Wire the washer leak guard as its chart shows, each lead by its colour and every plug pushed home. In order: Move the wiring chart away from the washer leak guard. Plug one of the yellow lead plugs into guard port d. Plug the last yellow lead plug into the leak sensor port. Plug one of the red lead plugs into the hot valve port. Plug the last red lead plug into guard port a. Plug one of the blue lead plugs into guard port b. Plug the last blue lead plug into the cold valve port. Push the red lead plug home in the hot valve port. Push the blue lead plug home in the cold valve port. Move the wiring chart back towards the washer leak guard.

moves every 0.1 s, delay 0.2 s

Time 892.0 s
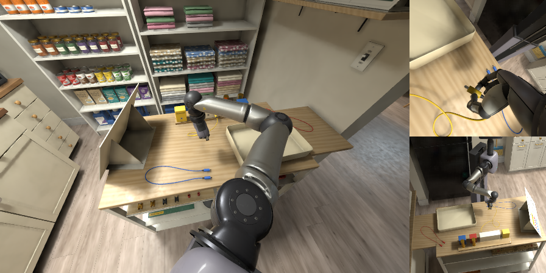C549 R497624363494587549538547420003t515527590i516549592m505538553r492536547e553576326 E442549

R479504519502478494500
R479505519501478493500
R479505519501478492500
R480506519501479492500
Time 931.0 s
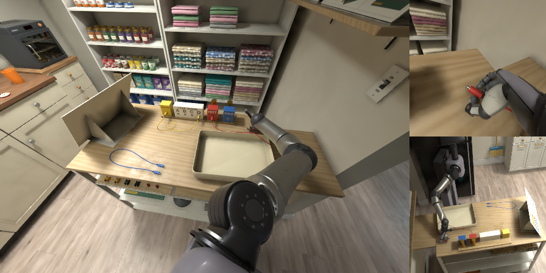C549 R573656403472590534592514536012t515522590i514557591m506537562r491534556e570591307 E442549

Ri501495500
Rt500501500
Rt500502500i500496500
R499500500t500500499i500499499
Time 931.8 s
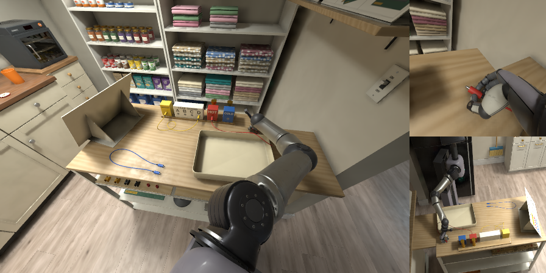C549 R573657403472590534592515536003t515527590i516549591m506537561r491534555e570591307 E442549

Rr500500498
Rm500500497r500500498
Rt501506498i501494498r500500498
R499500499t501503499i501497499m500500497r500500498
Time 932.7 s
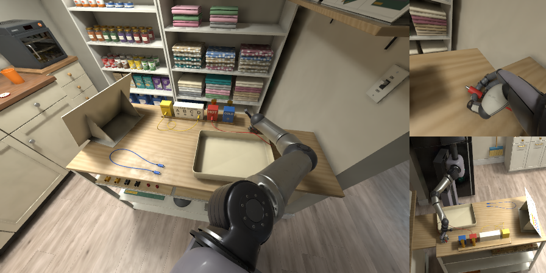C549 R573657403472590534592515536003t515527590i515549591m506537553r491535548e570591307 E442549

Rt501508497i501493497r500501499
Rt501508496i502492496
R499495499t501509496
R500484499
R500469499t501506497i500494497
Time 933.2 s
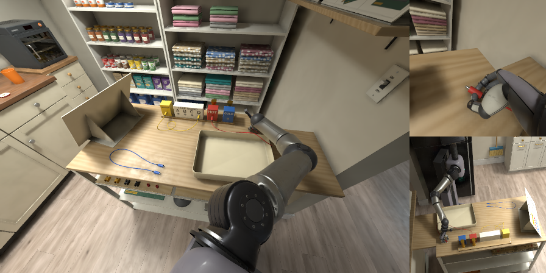C549 R573657403472590534592515536002t515528590i517548591m506538553r491536547e570591307 E442549

R500453497501501500500t500503499i499496499
R499442495503502500500
R496436492504502499500i500496498e511492484
R492435489505503498500t501505498i501495497
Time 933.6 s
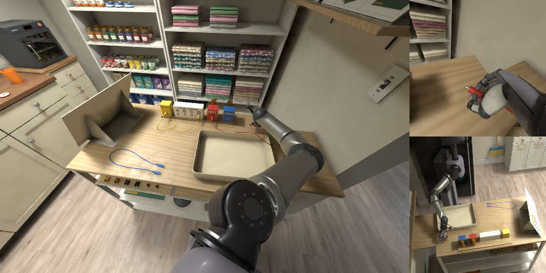C549 R573645402472590535592515536003t515527590i516549592m506538553r491536547e572589305 E442549

R487436486507503498500t501506497i501494496
R478440484508504497500t501507497i501493497
R465448484509505497500t501508496i501493496
R452459486508506496500t501509496i502492496
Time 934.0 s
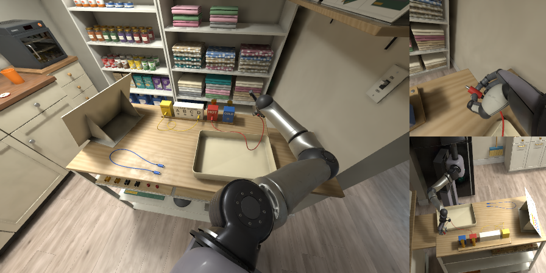C549 R570620398476587543594509533003t515527590i515548591m506538553r491536547e577585297 E442549

R441473489507507496500
R434486493505507497500t501510496i502491495
R431496497504507498500
R431503500502506498500t501509497i500492496
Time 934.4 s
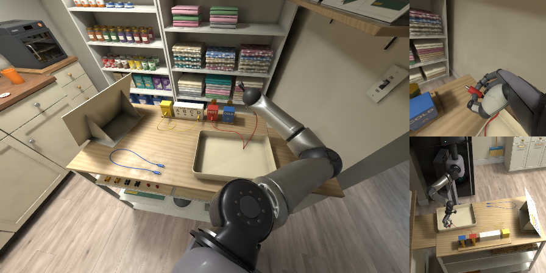C549 R555609395483584552596503527002t515528590i517548591m506538553r491536547e577584299 E442549

R432508502500506498500t501506498i499494497
R432512503499507499500t501504498i499496498
R433516503498507499500
R437519503498506500500
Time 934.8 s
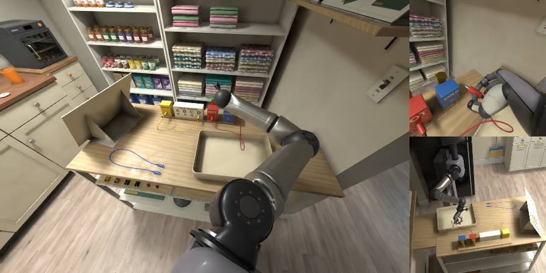C549 R528611395490583555598500518003t515528590i515548592m506538553r491536547e565580316 E442549

R443521502498505500500
R452520501498504500500
R464516499498503500500
R475510499
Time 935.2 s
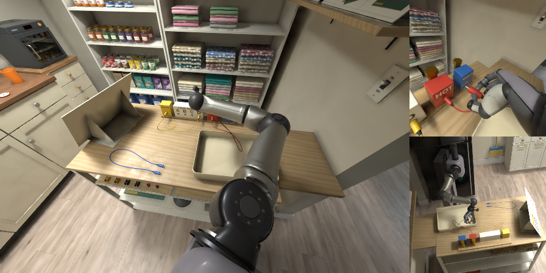C549 R509618396494584554599500511003t515527590i515548592m506538553r491536547e553577327 E442549

R487505498
hold
hold
R500499499
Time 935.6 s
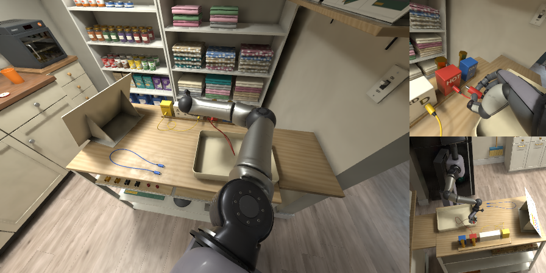C549 R501621396495585552600500509003t515527590i515548592m506538553r491536547e543576332 E442549

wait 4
R501499499
hold
hold
hold
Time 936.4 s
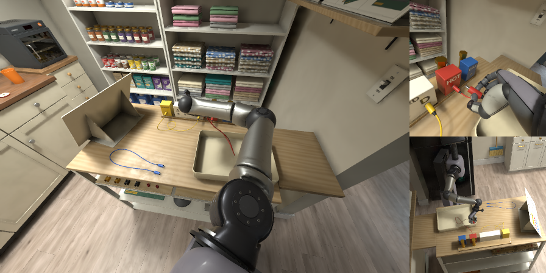C549 R501621396495585552600501510003t515527590i515548592m506538553r491536547e543576332 E442549

hold
B504502498
B512507494
B522513489
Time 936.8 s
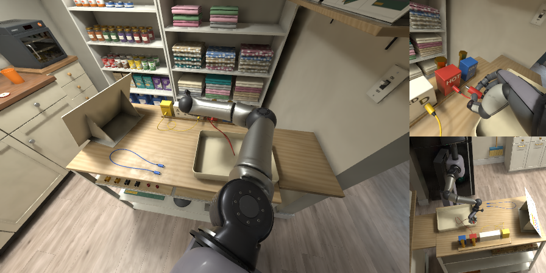C549 R501621396494585552600501510003t515527590i515548592m506538553r491536547e543576332 E442549

R495499499 B532519484
B540523480
B547527476
B552530473
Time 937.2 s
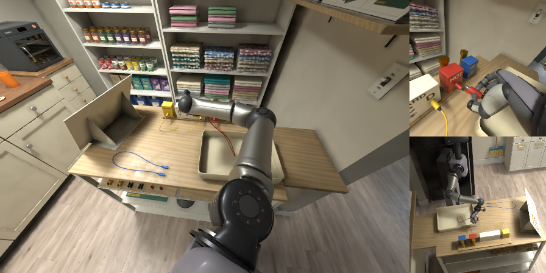C549 R501621396494585553600501510003t515527590i515548592m506538553r491536547e542576332 E442549

B556532471
B557533471
B557533471
B555532472
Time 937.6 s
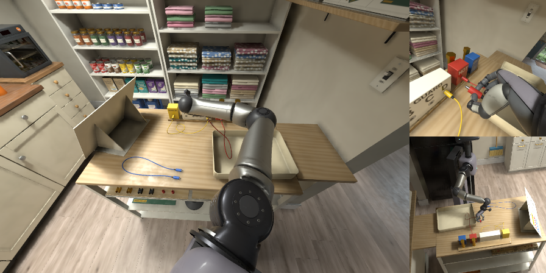C549 R501621396494585552600501510003t515527590i515548592m506538553r491536547e543576332 E442549

B551529474
B545526477
B538522480
B530517485
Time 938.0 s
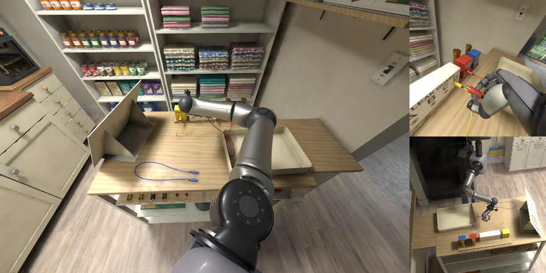C549 R502621396495585552600500510003t515527590i515548592m506538553r491536547e544576332 E442549

B520512490
B510506495
hold
hold
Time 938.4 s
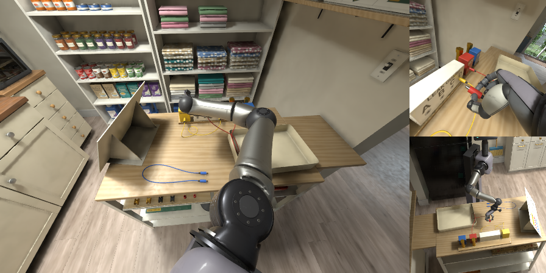C549 R502622396495585552600500510003t515527590i515548592m506538553r491536547e545576331 E442549

hold
hold
hold
Rt500504499i501495497m500500501
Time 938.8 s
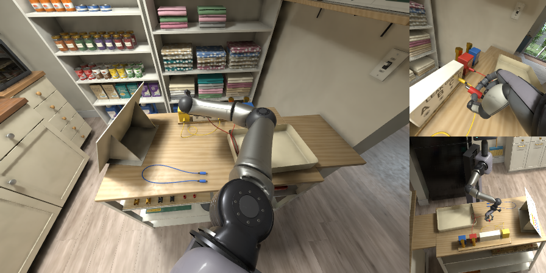C549 R501621396494585552600501510003t515527590i515548592m506538553r491536547e543576331 E442549

hold
hold
hold
hold
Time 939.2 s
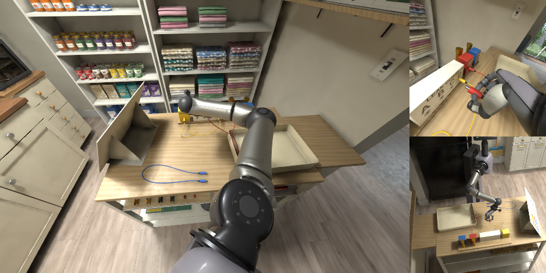C549 R501621396494585552600501510003t514527591i515548591m506538554r491536547e543576332 E442549

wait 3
R493508502499501500500
R486518504497501500500
R479531505494502499500
R475538505491502499500
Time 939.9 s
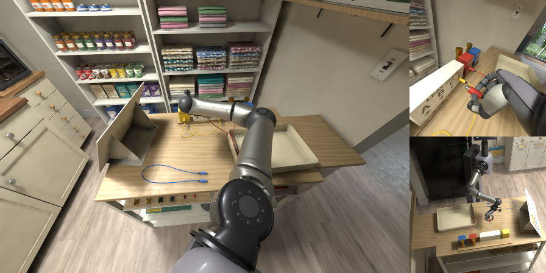C549 R500623396495585552600501509003t514527591i515548591m506538554r491536547e540576333 E442549

R475542505490503499500t501505498
R477540506491503499500t501506498i501494497m500500499
R482533508493502499500t501507497i501493496
R488525510495501500500t502508497i502492496
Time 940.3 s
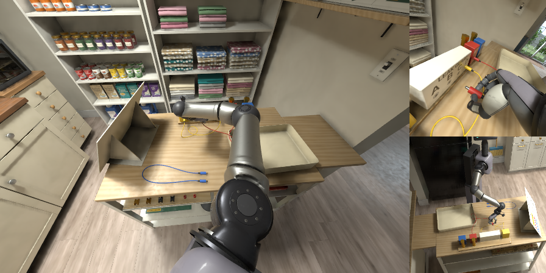C549 R493635398497590544600500507003t514527591i515548591m506538554r491536547e530576336 E442549

R494516510t502509496i502491495
R497510508t502510496
R499504504500500500500t501509496
R500501501t501505498i500495497
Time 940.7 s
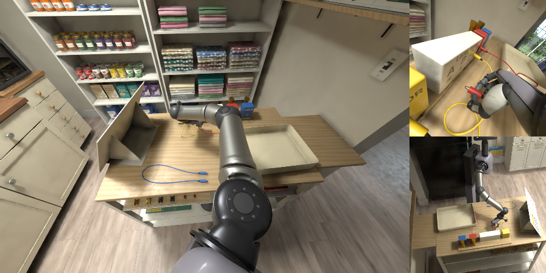C549 R488646402498593537600500504003t515527591i516548591m506538553r491536547e517579337 E442549

Ri500496498
hold
hold
R500496492t501504498
